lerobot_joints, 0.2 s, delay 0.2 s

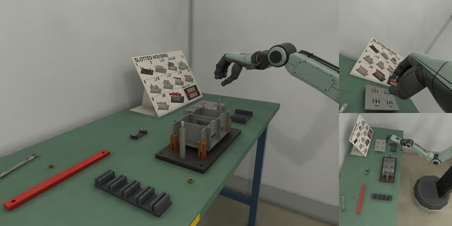R joints 25 15 98 -6 -40 10, 723 -296 188, 53 -25 -81, 68 -44 59, 19, tips 19 37 149, 27 75 150, 5 75 150, -16 76 145. Torso joints 692. Base. Camera 494 685 390, 41 -85 -33, -90 -43 -2
{"j1.pos": 25.1, "j2.pos": 15.2, "j3.pos": 97.6, "j4.pos": -6.2, "j5.pos": -40.0, "j6.pos": 9.9, "grip.pos": 17, "thumb_x.pos": 19.1, "thumb_y.pos": 36.8, "thumb_z.pos": 148.8, "index_x.pos": 27.1, "index_y.pos": 75.4, "index_z.pos": 150.1, "middle_x.pos": 5.2, "middle_y.pos": 75.3, "middle_z.pos": 150.1, "ring_x.pos": -16.1, "ring_y.pos": 76.0, "ring_z.pos": 145.4, "t1.pos": 691.6, "forward.pos": 0.0, "left.pos": 0.0, "turn_left.pos": 0.0}

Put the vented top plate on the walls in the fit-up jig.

{"j1.pos": 32.7, "j2.pos": 16.2, "j3.pos": 92.4, "j4.pos": 22.8, "j5.pos": -32.4, "j6.pos": -20.7, "grip.pos": 17, "thumb_x.pos": 19.0, "thumb_y.pos": 36.8, "thumb_z.pos": 148.7, "index_x.pos": 27.1, "index_y.pos": 75.4, "index_z.pos": 150.0, "middle_x.pos": 5.2, "middle_y.pos": 75.3, "middle_z.pos": 150.0, "ring_x.pos": -16.1, "ring_y.pos": 76.0, "ring_z.pos": 145.4, "t1.pos": 691.6, "forward.pos": 0.0, "left.pos": 0.0, "turn_left.pos": 0.0}
